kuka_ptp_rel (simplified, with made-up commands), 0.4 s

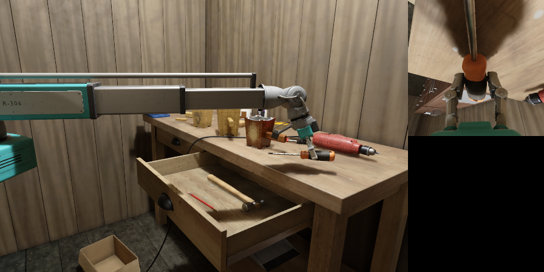R joints 70 226 218 -12 -69 27, 356 -947 217, -6 -40 -91, 100 -9 -2, 32. Torso joints 616. Camera -509 -779 488, 94 21 -25, 22 -98 0

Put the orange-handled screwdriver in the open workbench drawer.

PTP_REL {A1 -0.72, A2 -9.0, A3 -9.0, A4 -0.20, A5 -0.08, A6 0.50}
GRIP(0.0)
